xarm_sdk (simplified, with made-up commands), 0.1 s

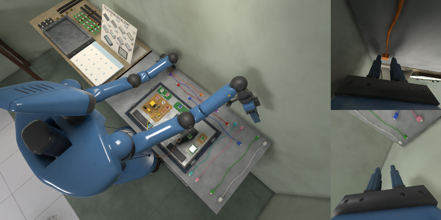R 671 -596 300, 1 -74 -67, 76 44 -48, 28. L 730 221 25, -1 71 -70, -100 -1 0, 28. Base. Camera 152 -516 1155, 24 31 -92, 71 -71 -6
right.set_servo_cartesian([671.3, -595.6, 300.4, -144.3, 34.6, 142.2])
right.set_gripper_position(252)
left.set_servo_cartesian([729.9, 220.9, 24.8, 179.7, 45.2, -89.7])
left.set_gripper_position(251)
base.move(0.0, 0.0, 0.0)

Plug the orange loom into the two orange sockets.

right.set_servo_cartesian([671.1, -595.6, 300.5, -144.4, 34.6, 142.1])
left.set_servo_cartesian([730.2, 220.8, 18.4, 179.7, 45.1, -89.7])
base.move(-0.2, 0.0, 0.0)
